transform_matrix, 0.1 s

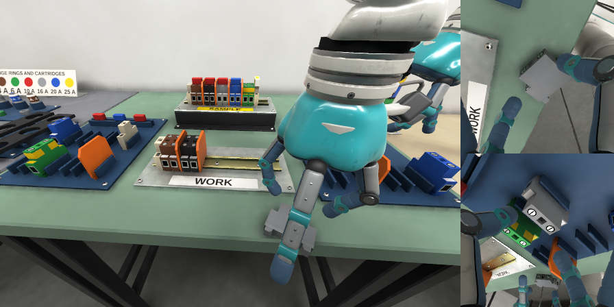R 487 -228 78, -1 34 -94, -100 -5 -1, 50, tips 0 -32 123, 97 0 108, 0 32 123, -97 0 108. L 309 -59 41, 0 0 -100, -39 -92 0, 49, tips 0 31 123, 96 0 109, 0 -31 123, -96 0 109. Base. Head 7 36. Camera 164 11 206, 80 10 -59, 13 -99 0
right matrix: 0.055 -0.998 -0.010 0.487 -0.938 -0.055 0.343 -0.228 -0.343 -0.010 -0.939 0.078; gripper: 0.050; thumb: 0.000 -0.032 0.123; index: 0.097 0.000 0.108; middle: 0.000 0.032 0.123; ring: -0.097 0.000 0.108
left matrix: 0.921 -0.389 -0.001 0.309 -0.389 -0.921 0.003 -0.059 -0.002 -0.002 -1.000 0.041; gripper: 0.049; thumb: 0.000 0.031 0.123; index: 0.096 0.000 0.109; middle: 0.000 -0.031 0.123; ring: -0.096 0.000 0.109
base: 0.000 0.000 0.000
head: 0.130 0.628

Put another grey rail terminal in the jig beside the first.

right index: 0.096 0.000 0.108; ring: -0.096 0.000 0.108
left matrix: 0.922 -0.388 -0.001 0.310 -0.388 -0.922 0.003 -0.058 -0.002 -0.002 -1.000 0.032; index: 0.096 0.000 0.108
